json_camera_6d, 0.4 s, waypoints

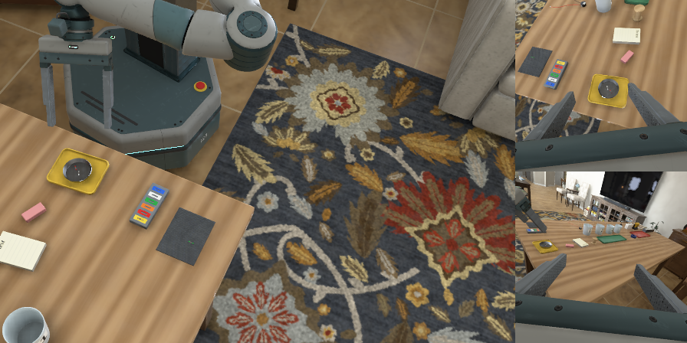R -739 -314 1095, 34 92 -21, -88 24 -40, 128. L -361 -103 1127, -7 93 35, -99 -4 -10, 100. Camera 1070, 10 -51 -85
{"right": {"position": [-0.739, -0.314, 1.095], "rotation": [0.321, -0.319, -0.892, -0.883, 0.239, -0.404], "gripper": 0.128}, "left": {"position": [-0.361, -0.103, 1.127], "rotation": [0.078, 0.355, -0.932, -0.995, -0.035, -0.096], "gripper": 0.100}}

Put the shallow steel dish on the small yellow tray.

{"done": true}
